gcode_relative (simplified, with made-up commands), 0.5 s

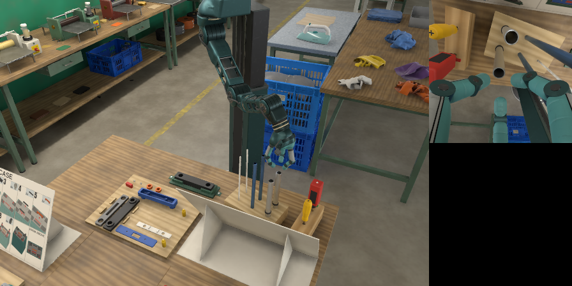R 62 611 296, 0 -1 -100, 29 -96 1, 33, tips 0 -25 153, 21 12 152, -21 12 153. Base. Camera 703 1496 1166, -31 -75 -59, -92 40 -2

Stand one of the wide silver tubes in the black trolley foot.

G91 G1 X-1.6 Y0.9 Z-9.8 A0.1 B-0.3 C-0.5 S32.7
